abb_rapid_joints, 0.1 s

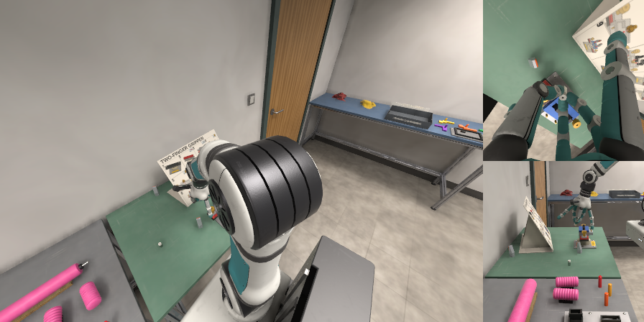R joints 23 -9 138 -3 32 75, 425 -162 166, 28 -15 -95, -13 -99 12, 7, tips 0 -11 146, 99 -32 141, 6 9 145, -7 9 146, -89 -29 145. Torso joints 673. Base. Camera -9 118 771, 47 -63 -63, -80 -60 0
MoveAbsJ [23.1,-8.5,138.5,-2.8,31.8,75.3], vmax, fine, tool0;
g_MoveTo 6.8;
Set_thumb [0.0,-11.4,145.5];
Set_index [98.9,-31.9,140.8];
Set_middle [6.5,9.0,145.4];
Set_ring [-7.4,9.2,146.3];
Set_little [-89.4,-29.2,145.4];
Set_torso [672.5];
Set_base [0.0,0.0,0.0];

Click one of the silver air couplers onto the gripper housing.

MoveAbsJ [29.7,-7.9,136.6,-2.4,41.3,76.1], vmax, fine, tool0;
g_MoveTo 0.0;
Set_thumb [0.0,7.4,132.7];
Set_index [100.2,-32.2,140.2];
Set_middle [-3.6,-4.5,134.0];
Set_ring [3.7,-6.7,134.3];
Set_little [-90.0,-29.1,144.6];
